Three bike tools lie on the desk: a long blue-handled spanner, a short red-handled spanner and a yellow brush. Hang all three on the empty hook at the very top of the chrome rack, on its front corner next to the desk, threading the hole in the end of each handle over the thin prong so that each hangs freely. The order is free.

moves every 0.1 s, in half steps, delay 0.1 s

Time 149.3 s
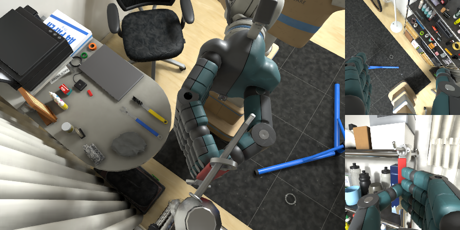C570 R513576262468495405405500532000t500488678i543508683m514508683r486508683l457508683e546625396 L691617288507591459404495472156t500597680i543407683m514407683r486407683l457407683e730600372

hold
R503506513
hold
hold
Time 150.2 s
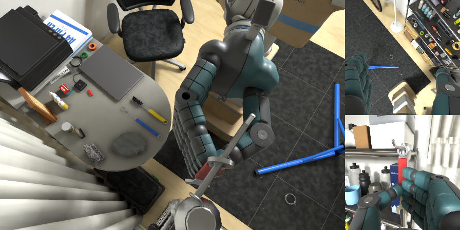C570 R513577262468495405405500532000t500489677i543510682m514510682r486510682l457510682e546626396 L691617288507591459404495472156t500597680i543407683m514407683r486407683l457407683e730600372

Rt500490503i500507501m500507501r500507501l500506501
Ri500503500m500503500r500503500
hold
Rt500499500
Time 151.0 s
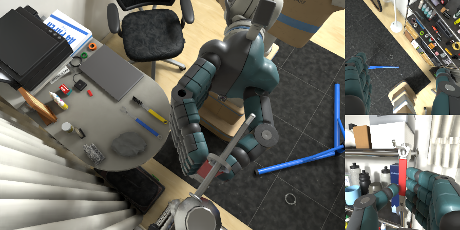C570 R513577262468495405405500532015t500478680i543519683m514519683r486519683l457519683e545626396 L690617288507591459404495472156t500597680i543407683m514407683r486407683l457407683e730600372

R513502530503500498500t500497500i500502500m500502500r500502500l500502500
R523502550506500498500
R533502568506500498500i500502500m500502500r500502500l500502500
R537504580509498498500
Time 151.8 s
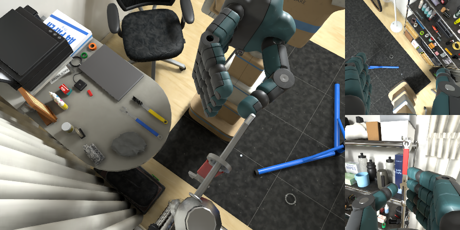C570 R523582287468505405405496532020t500476680i543521684m514521684r486521684l457521684e540647395 L691617288507591459404495472156t500597680i543407683m514407683r486407683l457407683e730600372

R469594554520498513500
R463596551519498515500
R465598550521496517500
R468596550523496517500
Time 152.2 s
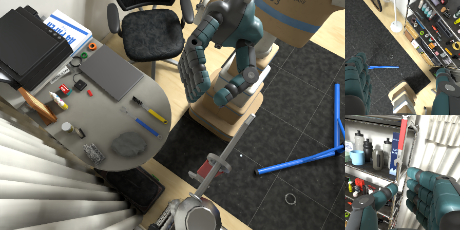C570 R517602298468514406406482529020t500476680i543521684m514521684r486521684l457521684e535664398 L690617288507591459404495472156t500597680i543407683m514407683r486407683l457407683e730600372

R468594550523496517500
R469596549526496518500
R468598547529496518500
R468598547529496518500
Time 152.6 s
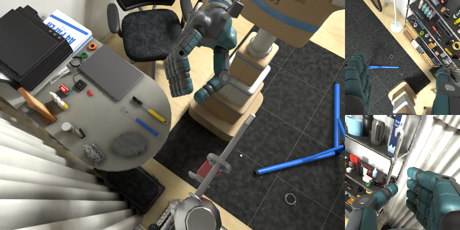C570 R512620306469524408408467523020t500476680i543521684m514521684r486521684l457521684e531679404 L691617288507591459404495472156t500597680i543407683m514407683r486407683l457407683e730600372

R468600547529494518500
R468598547530494520500
R470598546530492520500
R471598545529490518500
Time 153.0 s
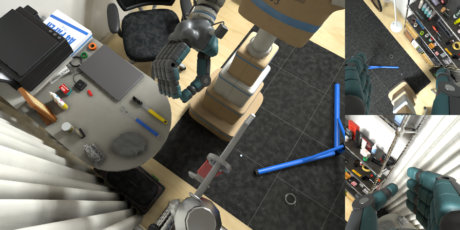C570 R504643317467540415414449509020t500476680i543521684m514521684r486521684l457521684e528690411 L690617288507591459404495472156t500597680i543407683m514407683r486407683l457407683e730600372

R471598545529490515500
R471596545529490515500
R471596545529490515500
R471598545529488515500
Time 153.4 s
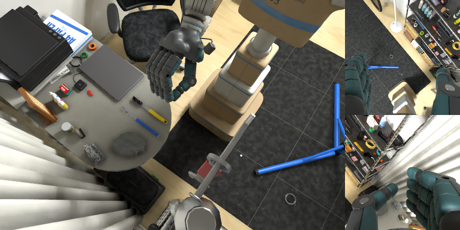C570 R499662325468552421421440493020t500476680i543521684m514521684r486521684l457521684e527699419 L691617288507591459404495472156t500597680i543407683m514407683r486407683l457407683e730600372

R474598545528486514500
R476598544528486514500
R475598542528488514500
R475598542527488512500
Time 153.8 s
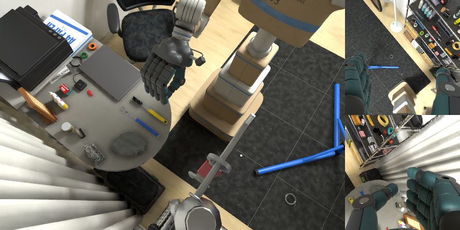C570 R493686335468566432431435469020t500476680i543521684m514521684r486521684l457521684e526708428 L690617288507591459404495472156t500597680i543407683m514407683r486407683l457407683e730600372

R475600542527486509500
R475600542526486508500
R476598541525486506500
R477598543526488505500
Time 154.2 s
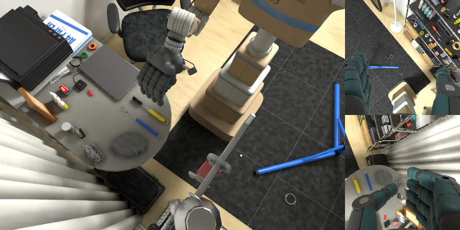C570 R488707343470576443440438450020t500476680i543521684m514521684r486521684l457521684e527716436 L691617288507591459404495472156t500597680i543407683m514407683r486407683l457407683e730600372

R477600543526488505500
R478600540524490504500
R479596539521492501500
R481590537519494498500
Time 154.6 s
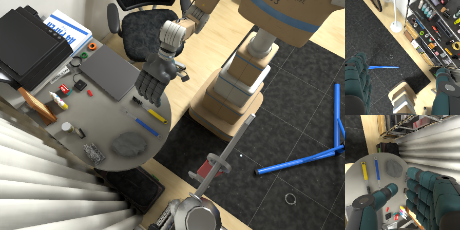C570 R483729352472585455447447434020t500476680i543521684m514521684r486521684l457521684e529721443 L691617288507591459404495472156t500597680i543407683m514407683r486407683l457407683e730600372

R483574531516498498500
R487558525512502499500
R494532515506502498500
hold
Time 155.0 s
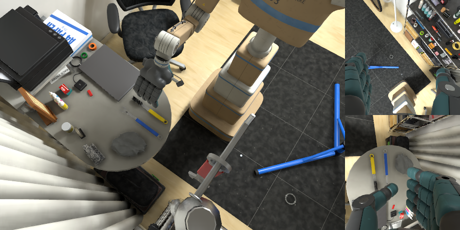C570 R480742357473589464447455428020t500476680i543521684m514521684r486521684l457521684e530724447 L690617288507591459404495472156t500597680i543407683m514407683r486407683l457407683e730600372

R500500503
hold
hold
R500506503 L502506509
R500514503e498506491 L502514509e490496507
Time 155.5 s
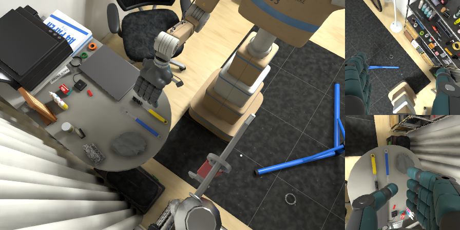C570 R480744358474590464446456428020t500476680i543521684m514521684r486521684l457521684e530724447 L691617288507591459404495472156t500597680i543407683m514407683r486407683l457407683e730600372

R500524503e497518490 L502526506e489506509
R501532504e495528491 L502536506e489516509
R500538503e498534491 L502542509e492526506
R500548503e500538493 L502550509e496536501
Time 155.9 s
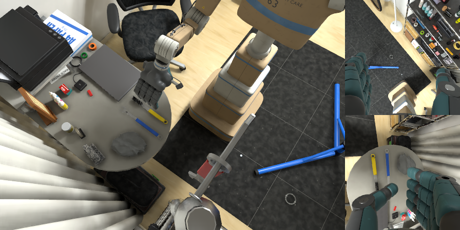C570 R480749358474590464446456428020t500476680i543521684m514521684r486521684l457521684e530728447 L690622288507591459404495472156t500597680i543407683m514407683r486407683l457407683e730605372

R500552503e501540494 L503554508e499544496
R500550503e501538494 L503552508e498540497
R500540503e497534492 L503544508e492526506
R499538506e497534492 L503542510e490522510
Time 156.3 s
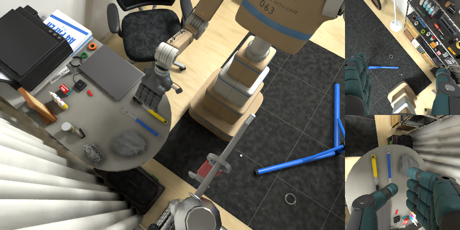C570 R480760357474590464446456428020t500476680i543521684m514521684r486521684l457521684e531738447 L690633287507591459404494472156t500597680i543407683m514407683r486407683l457407683e731617369

R499540506e497536492 L503544510e492526509
R499544506e498538491 L502546509e492530506
R500542503e497536490 L503544508e492524509
R500542500e497536490 L503546508e492528506
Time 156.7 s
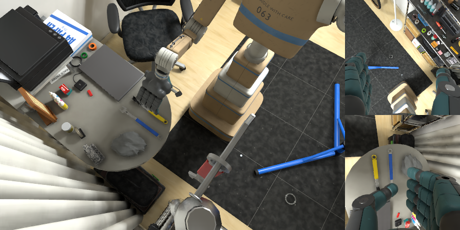C570 R480769358474590464446456428020t500476680i543521684m514521684r486521684l457521684e531747448 L690641288507591459404494472156t500597680i543407683m514407683r486407683l457407683e731625369

R501542502e497536490 L503544508e490526507
R500544503e498538491 L502546509e494530505
R498542504e497536492 L502544509e492526506
R498540504e497536492 L502544509e490524507
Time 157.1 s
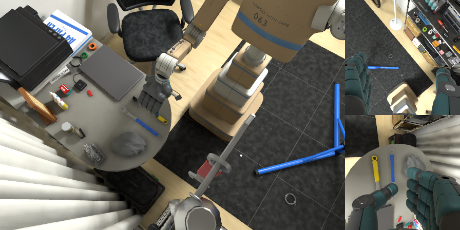C570 R480778358474590464446456428020t500476680i543521684m514521684r486521684l457521684e531756447 L690651288507591459404494472156t500597680i543407683m514407683r486407683l457407683e731635369

R500542503e498536491 L503544508e492528506
R500540503e498536491 L503544508e492528506
R500542503e498536491 L503544508e494528505
R500542503e497536492 L503546508e494530502
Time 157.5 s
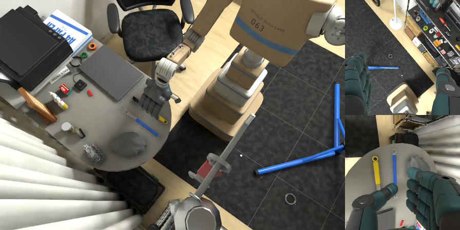C570 R480786358474590464446456428020t500476680i543521684m514521684r486521684l457521684e531764447 L690659288507591459404494472156t500597680i543407683m514407683r486407683l457407683e731644369

R501542504e498536491 L502546509e494532502
R501540504e497536492 L502544509e492528506
R500542503e495538491 L503542508e492528506
R500544503e495538491 L503544508e494532502
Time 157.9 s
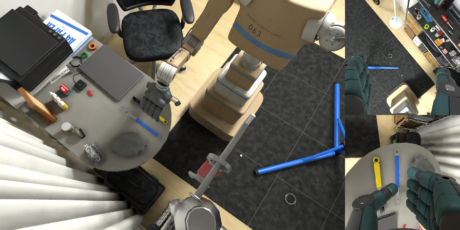C570 R480795358474590464446456428020t500476680i543521684m514521684r486521684l457521684e531773447 L690668288507591459404495472156t500597680i543407683m514407683r486407683l457407683e731653368

R500542503e495536491 L503546508e494534502
R500540503e495538491 L503546508e494532502
R500538503e494536489 L503540508e492526509
R500530503e491534489 L503532510e488512517
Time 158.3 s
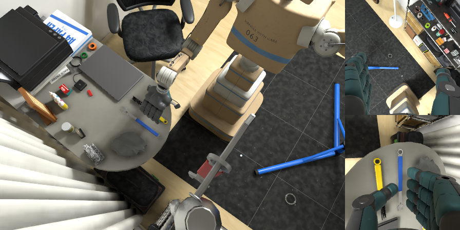C570 R480804358474590465446456428020t500476680i543521684m514521684r486521684l457521684e530783447 L690677288507591459404494472156t500597680i543407683m514407683r486407683l457407683e731663367

R500520503e493522490 L503524510e489504516
R500510503e495508491 Le492498509
Re498496491 L503506508
hold
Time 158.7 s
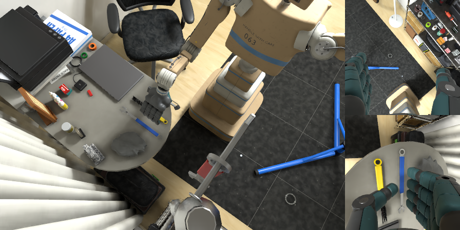C570 R479807358474590464446456428020t500476680i543521684m514521684r486521684l457521684e529788447 L690680288507591459404495472156t500597680i543407683m514407683r486407683l457407683e730668368

hold
hold
R497506500
R490516490506500495500
R480526477515500491500
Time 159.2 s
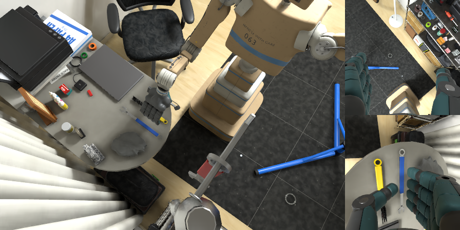C570 R479808357474590464446456428020t500476680i543521684m514521684r486521684l457521684e529788447 L690680288507591459404495472156t500597680i543407683m514407683r486407683l457407683e730668368

R470538465523500484500
R468548462525500480500
R471550469524498482500
R477550477521498484500
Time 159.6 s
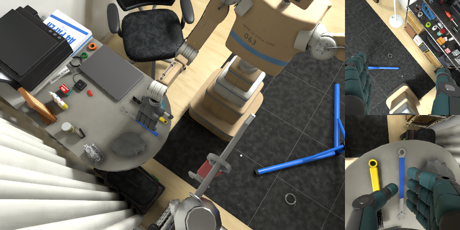C570 R474816351485597479442474423020t500476680i543521684m514521684r486521684l457521684e523777434 L690680288507591459404495472156t500597680i543407683m514407683r486407683l457407683e730668368

R485548484516500488500
R490550490512500493500
R496540498508500497500
R498520501
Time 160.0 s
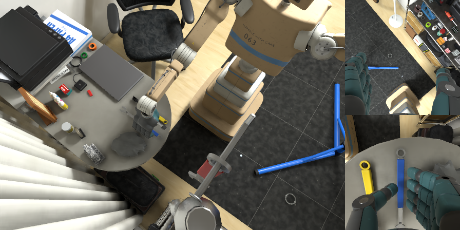C570 R470827346495600493441491420020t500476680i543521684m514521684r486521684l457521684e519761421 L690680288507591459404494472156t500597680i543407683m514407683r486407683l457407683e730668367

hold
R501500504
hold
hold
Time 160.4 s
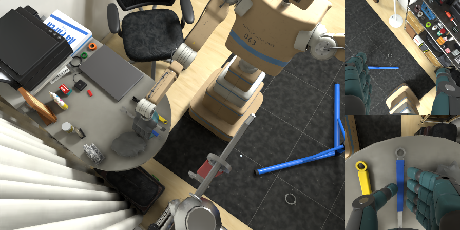C570 R470829346495600494441493420020t500476680i543521684m514521684r486521684l457521684e519759420 L690680288507591459404495472156t500597680i543407683m514407683r486407683l457407683e730668367

hold
hold
R502500506
hold
hold
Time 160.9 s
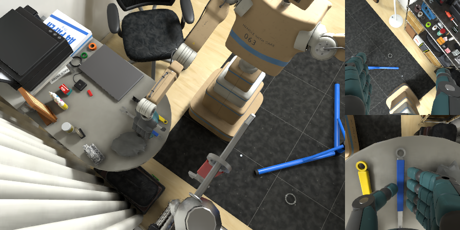C570 R470829346495600494441492420020t500476680i543521684m514521684r486521684l457521684e519760420 L690680288507591459404495472156t500597680i543407683m514407683r486407683l457407683e730668367

hold
R501504504
R502508506
R502510506
R502510506
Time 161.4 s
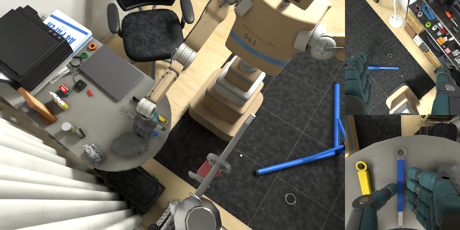C570 R470829346495600494441492420020t500476680i543521684m514521684r486521684l457521684e519760420 L690680288507591459404495472156t500597680i543407683m514407683r486407683l457407683e730668367

R501510504
R501510504
R501508504
R501510504
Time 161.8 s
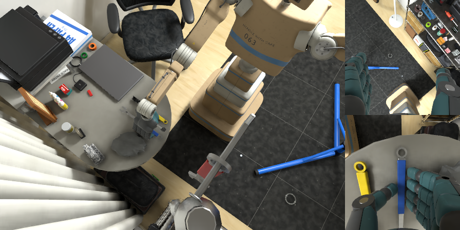C570 R470832347495600494441492420020t500476680i543521684m514521684r486521684l457521684e519760420 L690680288507591459404495472156t500597680i543407683m514407683r486407683l457407683e730668367

R501500504
hold
hold
hold
